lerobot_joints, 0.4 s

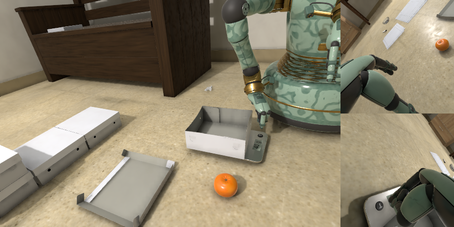R joints 93 18 3 124 -27 60 -29, 287 -155 63, 0 0 -100, 87 50 0, 0, tips 18 37 67, 15 41 105, 5 36 62. L joints 130 2 61 120 78 64 -60, 349 -14 283, 0 0 -100, -100 0 0, 81, tips 13 10 103, 18 -89 104, 3 -90 105. Torso joints 6. Camera 915 -94 456, -73 -50 -47, -51 85 -13
{"right_j1.pos": 92.9, "right_j2.pos": 17.8, "right_j3.pos": 3.1, "right_j4.pos": 123.9, "right_j5.pos": -26.8, "right_j6.pos": 60.5, "right_j7.pos": -29.2, "right_grip.pos": 0, "right_thumb_x.pos": 18.1, "right_thumb_y.pos": 37.3, "right_thumb_z.pos": 67.3, "right_index_x.pos": 14.6, "right_index_y.pos": 40.8, "right_index_z.pos": 104.8, "right_middle_x.pos": 4.9, "right_middle_y.pos": 36.4, "right_middle_z.pos": 62.3, "left_j1.pos": 130.3, "left_j2.pos": 1.6, "left_j3.pos": 61.4, "left_j4.pos": 120.0, "left_j5.pos": 77.8, "left_j6.pos": 63.8, "left_j7.pos": -59.6, "left_grip.pos": 100, "left_thumb_x.pos": 12.7, "left_thumb_y.pos": 10.3, "left_thumb_z.pos": 103.3, "left_index_x.pos": 17.8, "left_index_y.pos": -89.0, "left_index_z.pos": 104.3, "left_middle_x.pos": 3.5, "left_middle_y.pos": -89.5, "left_middle_z.pos": 105.3, "t1.pos": 6.0}

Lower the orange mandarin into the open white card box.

{"right_j1.pos": 110.9, "right_j2.pos": 19.1, "right_j3.pos": 1.3, "right_j4.pos": 130.9, "right_j5.pos": -23.9, "right_j6.pos": 52.6, "right_j7.pos": -25.5, "right_grip.pos": 0, "right_thumb_x.pos": 18.0, "right_thumb_y.pos": 37.2, "right_thumb_z.pos": 67.2, "right_index_x.pos": 14.2, "right_index_y.pos": 40.1, "right_index_z.pos": 104.5, "right_middle_x.pos": 4.9, "right_middle_y.pos": 36.4, "right_middle_z.pos": 62.1, "left_j1.pos": 130.3, "left_j2.pos": 1.6, "left_j3.pos": 61.4, "left_j4.pos": 120.0, "left_j5.pos": 77.7, "left_j6.pos": 63.8, "left_j7.pos": -59.6, "left_grip.pos": 100, "left_thumb_x.pos": 12.7, "left_thumb_y.pos": 10.3, "left_thumb_z.pos": 103.3, "left_index_x.pos": 17.8, "left_index_y.pos": -89.0, "left_index_z.pos": 104.3, "left_middle_x.pos": 3.5, "left_middle_y.pos": -89.5, "left_middle_z.pos": 105.3, "t1.pos": 6.1}
